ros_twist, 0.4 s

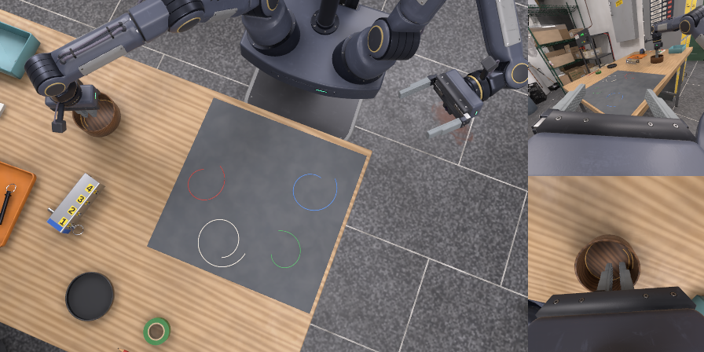R 534 -488 43, 0 0 -100, 38 -93 0, 12. L 321 281 194, 67 -74 -7, -72 -63 -31, 110. Base. Camera 749 67 1108, -19 -7 -98, -33 94 0

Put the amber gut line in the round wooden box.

right_twist: {linear: {x: -0.047, y: 0.038, z: 0.127}, angular: {x: 0.16, y: -0.45, z: -0.14}}
right_gripper: {position: 0.037}
left_twist: {linear: {x: 0.000, y: 0.000, z: 0.000}, angular: {x: 0.00, y: 0.00, z: 0.00}}
left_gripper: {position: 0.110}
cmd_vel: {linear: {x: 0.000, y: 0.000}, angular: {z: 0.000}}
